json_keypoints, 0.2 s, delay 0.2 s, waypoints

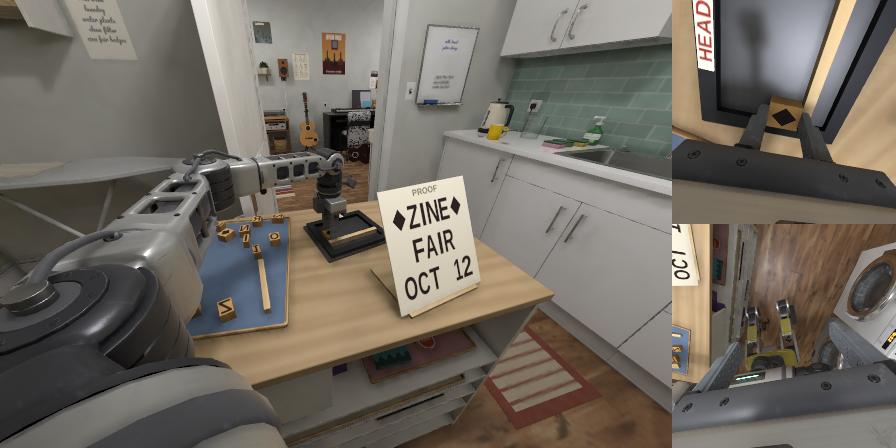R 300 -163 430, 0 0 -100, 0 -100 0, 110. L 490 475 42, 0 0 -100, -29 -96 0, 39. Base. Head 45 32. Camera 104 63 414, 60 60 -52, 71 -71 0
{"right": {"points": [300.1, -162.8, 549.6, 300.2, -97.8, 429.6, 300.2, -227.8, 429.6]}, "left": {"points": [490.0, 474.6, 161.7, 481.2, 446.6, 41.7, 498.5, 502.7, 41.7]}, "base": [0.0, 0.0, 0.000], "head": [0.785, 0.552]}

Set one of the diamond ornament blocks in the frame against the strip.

{"left": {"points": [490.2, 475.0, 159.2, 482.3, 449.6, 39.3, 497.6, 500.1, 39.1]}, "head": [0.772, 0.546]}
